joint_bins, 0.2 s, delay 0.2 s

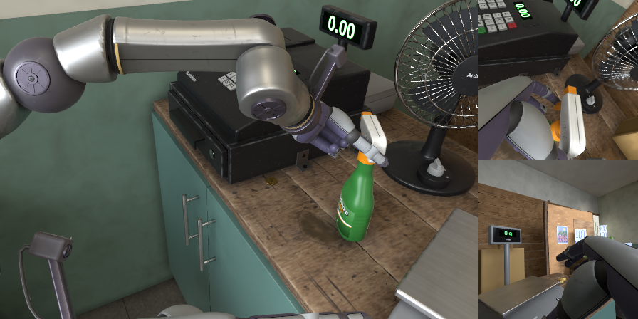R joints -26 11 143 49 -75 0, 478 -242 235, 84 9 -53, 43 -69 58, 106, tips 16 -12 136, 28 115 137, 6 116 138, -18 116 134. L joints -20 62 35 131 -49 -49, 792 5 179, 68 -50 -53, -33 -86 39, 50, tips 13 -1 138, 27 -103 139, 6 -32 84, -11 -28 73. Camera 356 -384 536, 37 73 -58, 90 -44 2

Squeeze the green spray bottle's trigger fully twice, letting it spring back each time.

128 128 128 128 128 128 255 128 128 128 128 128 128 128 128 128 128 128 128 128 120 140 125 131 132 177 128 126 129 129 128 128 128 127 132 128 127 130
